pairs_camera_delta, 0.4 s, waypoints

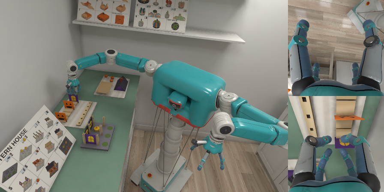R -516 -25 1325, -13 81 57, -65 -50 57, 30, tips 0 -22 123, 22 0 123, 0 22 123, -22 0 123. L 285 280 816, -10 81 58, -76 -43 48, 126, tips 0 73 123, 73 0 123, 0 -73 123, -73 0 123. Base. Camera 934, 10 -81 -58

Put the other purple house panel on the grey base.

R: position x=-31 y=-10 z=+52 rotation rx=-0.1 ry=+1.3 rz=-1.5 grip=+1 thumb thumb_x=+0 thumb_y=+0 thumb_z=+0 index index_x=+0 index_y=+0 index_z=+0 middle middle_x=+0 middle_y=+1 middle_z=+0 ring ring_x=+0 ring_y=+0 ring_z=+0 | L: position x=+0 y=+0 z=+0 | base forward=+0 left=+0 turn_left=+0.0
